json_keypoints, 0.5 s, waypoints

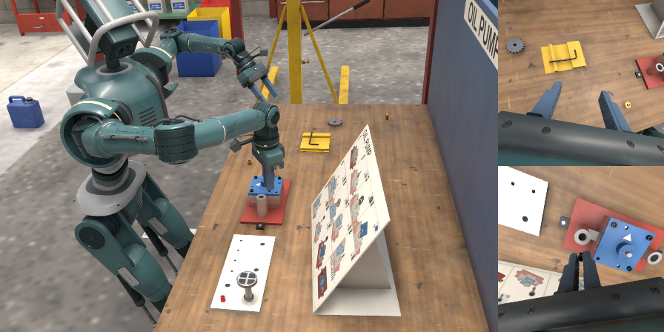R 471 -116 975, -1 -1 -100, -53 85 0, 9. L 409 347 1034, 58 -27 -77, -42 -91 0, 59. Base. Camera 680 -1291 1743, -19 84 -51, 98 17 -8
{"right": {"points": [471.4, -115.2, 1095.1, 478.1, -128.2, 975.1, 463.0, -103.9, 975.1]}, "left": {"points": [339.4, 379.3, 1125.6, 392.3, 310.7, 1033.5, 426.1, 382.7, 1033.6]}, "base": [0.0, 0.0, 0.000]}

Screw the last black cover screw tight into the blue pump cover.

{"right": {"points": [482.6, -74.3, 1075.1, 488.6, -82.9, 955.1, 475.0, -68.2, 955.1]}, "left": {"points": [339.1, 380.4, 1124.9, 392.9, 311.8, 1033.4, 426.2, 384.0, 1033.4]}, "base": [0.3, 0.0, 0.000]}
